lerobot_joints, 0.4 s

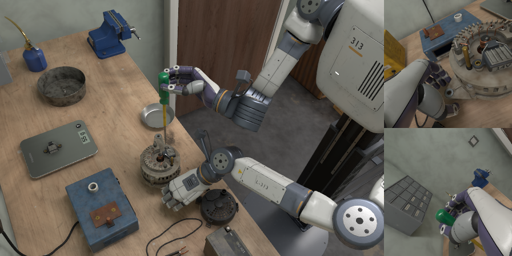R joints 24 1 -31 113 -80 -101 135, 549 -244 371, 90 -44 -5, -44 -90 1, 19, tips 16 33 123, 21 67 125, 3 66 124, -12 65 122, -28 64 109. L joints 61 7 -91 78 26 -58 91, 579 -115 51, -1 -28 -96, -100 1 0, 44, tips 15 -17 124, 21 -76 125, 4 -76 125, -12 -76 122, -28 -79 109. Torso joints 846. Base. Camera 833 280 914, -38 -52 -77, -85 53 6
{"right_j1.pos": 24.3, "right_j2.pos": 1.2, "right_j3.pos": -31.0, "right_j4.pos": 112.9, "right_j5.pos": -80.2, "right_j6.pos": -101.3, "right_j7.pos": 135.1, "right_grip.pos": 20, "right_thumb_x.pos": 16.4, "right_thumb_y.pos": 32.6, "right_thumb_z.pos": 122.8, "right_index_x.pos": 21.0, "right_index_y.pos": 67.1, "right_index_z.pos": 125.1, "right_middle_x.pos": 3.4, "right_middle_y.pos": 65.9, "right_middle_z.pos": 124.2, "right_ring_x.pos": -12.5, "right_ring_y.pos": 64.9, "right_ring_z.pos": 122.5, "right_little_x.pos": -27.8, "right_little_y.pos": 64.1, "right_little_z.pos": 109.3, "left_j1.pos": 61.1, "left_j2.pos": 7.5, "left_j3.pos": -91.1, "left_j4.pos": 77.7, "left_j5.pos": 26.2, "left_j6.pos": -58.3, "left_j7.pos": 91.5, "left_grip.pos": 46, "left_thumb_x.pos": 15.2, "left_thumb_y.pos": -17.0, "left_thumb_z.pos": 124.3, "left_index_x.pos": 20.7, "left_index_y.pos": -76.5, "left_index_z.pos": 125.1, "left_middle_x.pos": 4.2, "left_middle_y.pos": -76.1, "left_middle_z.pos": 125.0, "left_ring_x.pos": -12.4, "left_ring_y.pos": -76.5, "left_ring_z.pos": 122.0, "left_little_x.pos": -27.7, "left_little_y.pos": -78.8, "left_little_z.pos": 109.2, "t1.pos": 845.7, "forward.pos": 0.0, "left.pos": 0.0, "turn_left.pos": 0.0}

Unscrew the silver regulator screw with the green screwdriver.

{"right_j1.pos": 30.8, "right_j2.pos": -1.4, "right_j3.pos": -32.2, "right_j4.pos": 102.1, "right_j5.pos": -87.2, "right_j6.pos": -111.6, "right_j7.pos": 137.0, "right_grip.pos": 5, "right_thumb_x.pos": 17.1, "right_thumb_y.pos": 58.5, "right_thumb_z.pos": 111.8, "right_index_x.pos": 20.6, "right_index_y.pos": 52.6, "right_index_z.pos": 121.0, "right_middle_x.pos": 4.7, "right_middle_y.pos": 56.9, "right_middle_z.pos": 121.1, "right_ring_x.pos": -12.6, "right_ring_y.pos": 62.3, "right_ring_z.pos": 121.9, "right_little_x.pos": -27.8, "right_little_y.pos": 64.1, "right_little_z.pos": 109.3, "left_j1.pos": 61.0, "left_j2.pos": 7.5, "left_j3.pos": -91.1, "left_j4.pos": 77.9, "left_j5.pos": 26.1, "left_j6.pos": -58.3, "left_j7.pos": 91.5, "left_grip.pos": 46, "left_thumb_x.pos": 15.1, "left_thumb_y.pos": -16.9, "left_thumb_z.pos": 124.3, "left_index_x.pos": 20.7, "left_index_y.pos": -76.4, "left_index_z.pos": 125.1, "left_middle_x.pos": 4.1, "left_middle_y.pos": -76.8, "left_middle_z.pos": 125.5, "left_ring_x.pos": -12.4, "left_ring_y.pos": -76.6, "left_ring_z.pos": 122.0, "left_little_x.pos": -27.6, "left_little_y.pos": -79.2, "left_little_z.pos": 109.1, "t1.pos": 846.1, "forward.pos": -0.1, "left.pos": 0.0, "turn_left.pos": 0.0}
